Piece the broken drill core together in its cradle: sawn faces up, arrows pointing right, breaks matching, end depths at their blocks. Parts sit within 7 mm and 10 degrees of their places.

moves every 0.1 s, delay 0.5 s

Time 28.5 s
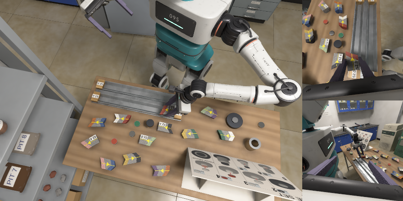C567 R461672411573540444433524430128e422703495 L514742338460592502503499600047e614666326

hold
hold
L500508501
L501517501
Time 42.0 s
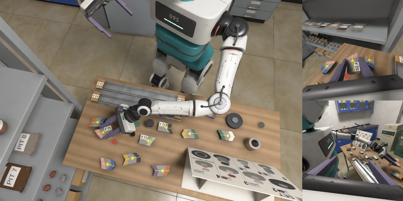C567 R461672411573540444433525430128e421703495 L438738309423559476470500595047e562691325

L545500529501509500500
L545501529501509500500
L545502530500509500500
L545502530500508500500
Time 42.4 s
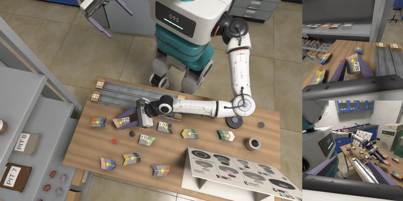C567 R461672411573540444433525430128e421703495 L458737321420559489486500599047e584688322

L545503530500508500500e539484514
L545503530500508500500
L545503529501508500500
L544504529501508500500
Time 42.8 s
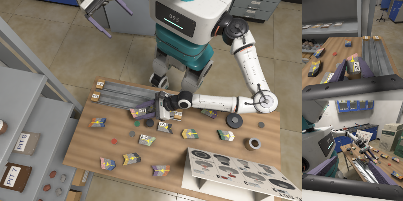C567 R461672411573540444433525430128e421703495 L478737334419559500499500600047e603684324

L541504527500507500500
L535504524500506500500
L527503519500505500500
L515502510
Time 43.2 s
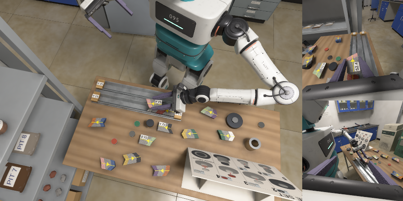C567 R461672411573540444433525430128e421703495 L498739347420559509511500599047e621678331

hold
hold
hold
L500509501
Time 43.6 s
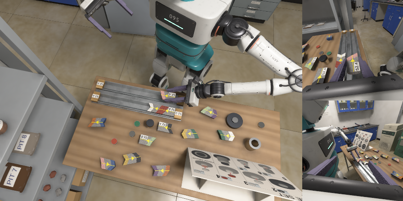C567 R461672411573540444433525430128e421703495 L515740358421559517521500598047e636672342

L500518501
L501520500
L502517500
L503512500
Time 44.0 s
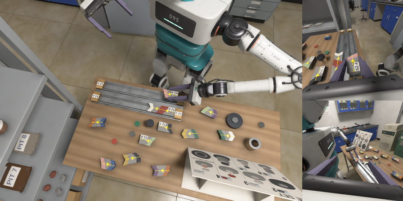C567 R461672411573540444433525430128e421703495 L517741360421559518522500598047e639671345

L502507500500500500521
hold
hold
hold
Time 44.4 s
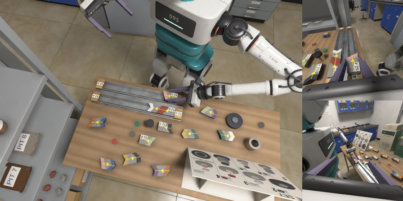C567 R461672411573540444433525430128e421703495 L517748360421559518522500598047e637673343

hold
hold
hold
hold
